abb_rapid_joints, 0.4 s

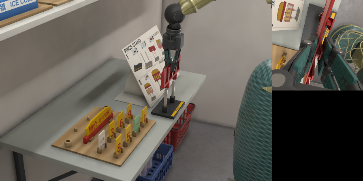R joints 166 28 23 124 -37 -59 125, 555 -201 217, 0 0 -100, -100 -8 0, 13. Torso joints 500. Base. Camera -29 1239 866, 42 -79 -45, -88 -47 2
MoveAbsJ [166.3,28.2,22.6,124.3,-37.0,-58.9,125.1], vmax, fine, tool0;
g_MoveTo 12.8;
Set_torso [500.0];
Set_base [0.0,0.0,0.0];

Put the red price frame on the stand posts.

MoveAbsJ [165.8,28.0,22.3,124.5,-37.2,-58.0,125.2], vmax, fine, tool0;
g_MoveTo 0.0;
